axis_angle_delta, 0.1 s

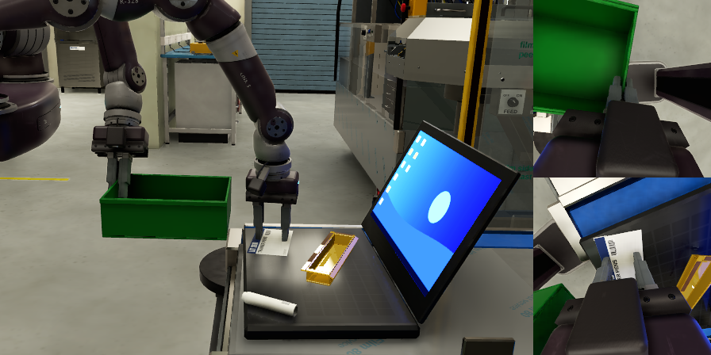R 547 -100 811, 4 10 -99, 94 -35 0, 40. L 259 -66 894, -9 -46 -88, -98 20 0, 8. Camera 311 -1056 1206, 22 94 -28, 98 -22 2

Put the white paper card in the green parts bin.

right position: -0.1 0.0 -0.3; rotation: 0.08 -0.88 0.47 0.1
left position: 0.1 0.0 0.0; rotation: -0.57 -0.82 0.01 0.3; gripper: 0.6
